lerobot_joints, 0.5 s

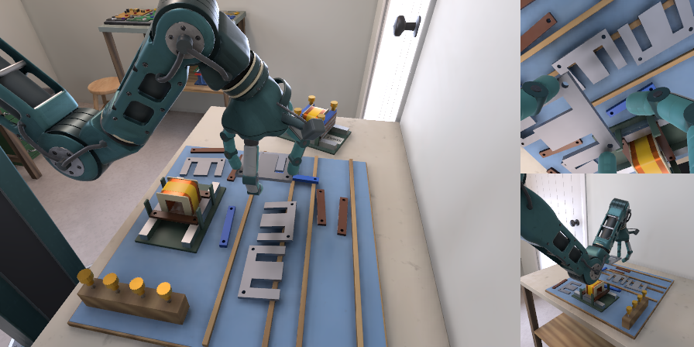R joints -4 35 104 19 -101 161, 564 67 143, 1 1 -100, -84 -54 -1, 75, tips 0 -54 153, 24 14 149, -48 28 153. Torso joints 627. Base. Camera 665 -288 455, -21 74 -64, 97 25 -3
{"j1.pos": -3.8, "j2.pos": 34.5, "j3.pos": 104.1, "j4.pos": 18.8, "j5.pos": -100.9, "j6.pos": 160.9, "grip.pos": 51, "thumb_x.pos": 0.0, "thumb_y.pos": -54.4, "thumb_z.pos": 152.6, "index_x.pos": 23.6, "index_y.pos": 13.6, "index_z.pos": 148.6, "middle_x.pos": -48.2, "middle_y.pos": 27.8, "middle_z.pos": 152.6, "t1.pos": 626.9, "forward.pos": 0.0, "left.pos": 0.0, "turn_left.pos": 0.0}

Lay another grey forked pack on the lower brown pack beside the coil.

{"j1.pos": 12.6, "j2.pos": 19.9, "j3.pos": 126.1, "j4.pos": 30.7, "j5.pos": -111.9, "j6.pos": 156.0, "grip.pos": 41, "thumb_x.pos": 0.0, "thumb_y.pos": -33.6, "thumb_z.pos": 149.8, "index_x.pos": 23.3, "index_y.pos": 13.4, "index_z.pos": 147.9, "middle_x.pos": -22.1, "middle_y.pos": 12.8, "middle_z.pos": 147.6, "t1.pos": 627.0, "forward.pos": 0.0, "left.pos": 0.0, "turn_left.pos": 0.0}
